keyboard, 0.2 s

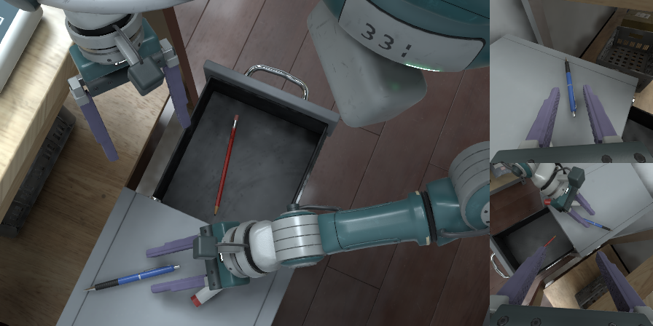R -119 655 170, 10 90 -43, -88 -12 -46, 80. L -128 829 19, -81 57 -14, -17 0 99, 37. Camera 965, -1 98 20, 100 1 0

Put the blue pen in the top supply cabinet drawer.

L> a1 f5 w1 e3
